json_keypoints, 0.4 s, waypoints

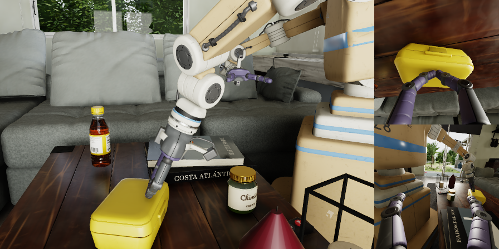R 352 -82 603, -55 83 -7, 83 55 3, 126, tips 0 -74 146, 0 74 147. L 410 477 432, 37 19 -91, -45 89 0, 0, tips 0 4 144, 0 -7 145. Camera 120 934 721, 40 -88 -26, -91 -42 1
{"right": {"points": [418.7, -181.6, 611.1, 291.7, -122.4, 600.8, 413.1, -41.3, 605.0], "thumb": [0.0, -74.4, 146.1], "index": [0.0, 73.6, 146.7]}, "left": {"points": [365.8, 454.7, 541.6, 405.8, 486.3, 432.5, 414.9, 468.4, 432.5], "thumb": [0.0, 4.2, 144.4], "index": [0.0, -6.8, 145.3]}}

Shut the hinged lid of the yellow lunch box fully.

{"right": {"points": [419.0, -181.6, 611.6, 292.0, -122.4, 601.2, 413.5, -41.3, 605.5]}, "left": {"points": [357.4, 449.2, 587.1, 387.8, 498.9, 477.8, 415.3, 443.9, 477.7], "thumb": [0.0, 29.4, 146.1], "index": [0.0, -29.2, 147.1]}}
